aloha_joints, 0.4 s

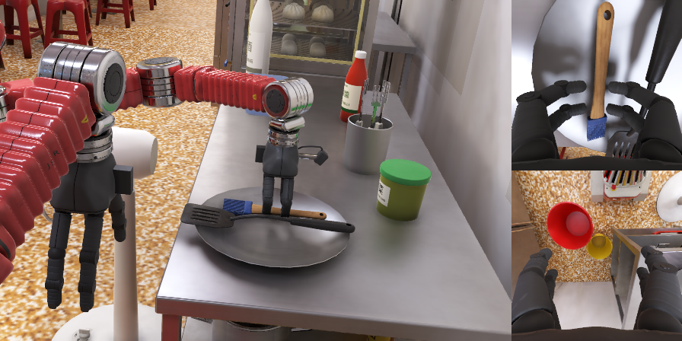R joints 126 46 -66 116 117 -115 -12, 448 -200 901, 0 0 -100, 0 100 0, 126, tips 18 -74 147, 18 74 147, -18 74 147, -18 -74 147. L joints 118 35 -88 74 -85 98 -49, 683 241 761, 0 0 -100, 3 -100 0, 27, tips 18 22 130, 18 -21 131, -18 -22 130, -18 22 130. Torso joints 143. Camera 650 -810 1331, -1 91 -42, 99 5 9
[2.067, 0.614, -1.531, 1.288, -1.489, 1.718, -0.856, 0.22, 0.018, 0.022, 0.130, 0.018, -0.021, 0.131, -0.018, -0.022, 0.130, -0.018, 0.022, 0.130, 2.192, 0.808, -1.152, 2.028, 2.043, -2.009, -0.204, 1.00, 0.018, -0.074, 0.147, 0.018, 0.074, 0.147, -0.018, 0.074, 0.147, -0.018, -0.074, 0.147, 0.143]

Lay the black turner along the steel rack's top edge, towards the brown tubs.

[2.137, 0.566, -1.504, 1.203, -1.463, 1.800, -0.892, 0.34, 0.018, 0.030, 0.131, 0.018, -0.030, 0.131, -0.018, -0.030, 0.131, -0.018, 0.030, 0.131, 2.191, 0.808, -1.152, 2.028, 2.042, -2.009, -0.205, 1.00, 0.018, -0.074, 0.147, 0.018, 0.074, 0.147, -0.018, 0.074, 0.147, -0.018, -0.074, 0.147, 0.143]
